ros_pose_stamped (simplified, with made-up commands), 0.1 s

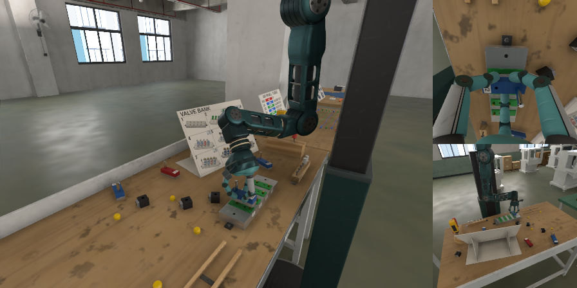R 149 200 80, -1 -1 -100, 86 -51 0, 30, tips 0 -20 150, 16 9 151, -28 16 152. Base. Camera -92 733 493, 49 -78 -38, -85 -53 1
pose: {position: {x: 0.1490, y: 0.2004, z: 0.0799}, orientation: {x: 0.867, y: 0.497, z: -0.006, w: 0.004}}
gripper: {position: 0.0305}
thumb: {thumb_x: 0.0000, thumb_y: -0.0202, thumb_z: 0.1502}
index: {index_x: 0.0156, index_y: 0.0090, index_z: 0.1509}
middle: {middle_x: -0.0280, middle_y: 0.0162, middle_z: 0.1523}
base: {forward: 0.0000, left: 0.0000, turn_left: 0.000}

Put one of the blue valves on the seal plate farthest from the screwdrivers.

pose: {position: {x: 0.1507, y: 0.2008, z: 0.0794}, orientation: {x: 0.871, y: 0.492, z: -0.011, w: 0.009}}
gripper: {position: 0.0155}
thumb: {thumb_x: 0.0000, thumb_y: -0.0166, thumb_z: 0.1490}
index: {index_x: 0.0072, index_y: 0.0041, index_z: 0.1467}
middle: {middle_x: -0.0143, middle_y: 0.0084, middle_z: 0.1474}
